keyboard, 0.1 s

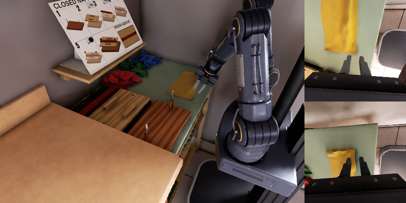R 374 608 1142, -31 94 15, 85 34 -40, 22. L 252 608 900, -30 94 15, 84 33 -43, 22. Base. Camera 680, 1 61 79, 100 -1 0

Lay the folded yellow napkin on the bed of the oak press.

R> a4 r1 s2 i1 q3 l1 z9 L> a6 r3 w6 k1 e3 l1 z9
